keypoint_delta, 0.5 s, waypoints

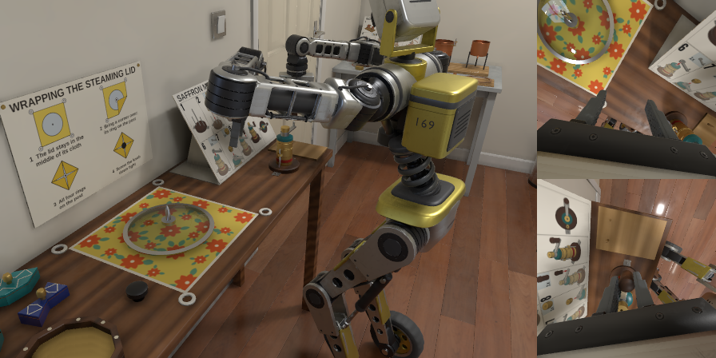R 94 471 1358, -1 100 0, 100 1 -3, 24. L -81 449 1064, -17 98 2, 13 0 99, 66. Base. Camera 645, 1 48 88, 100 -1 0

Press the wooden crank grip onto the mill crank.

R500509490521500493473500494 B500500500
